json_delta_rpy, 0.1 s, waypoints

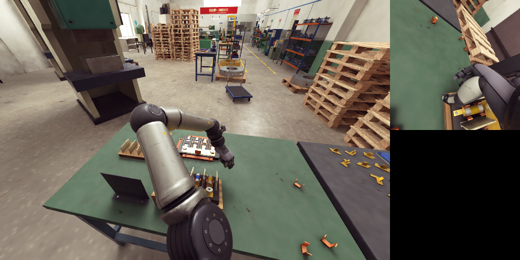R -10 -500 944, -2 -3 -100, -75 66 0, 26, tips 13 13 104, 13 65 105, 5 37 62, -8 34 55. Base. Head -80 38. Camera 65 -88 1456, 14 -78 -62, -98 -17 0

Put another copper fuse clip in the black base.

{"arm": {"position": {"x": -84.7, "y": 81.3, "z": 3.8}, "rotation": {"roll": -4.1, "pitch": 4.2, "yaw": -20.1}, "grip": 0.33, "thumb": {"thumb_x": -0.1, "thumb_y": 0.1, "thumb_z": 0.0}, "middle": {"middle_x": -0.2, "middle_y": 0.1, "middle_z": -0.1}, "ring": {"ring_x": 0.0, "ring_y": 0.1, "ring_z": -0.7}}, "base": {"forward": -0.1, "left": 0.0, "turn_left": 0.0}, "head": {"pan": 0.2, "tilt": 0.0}}
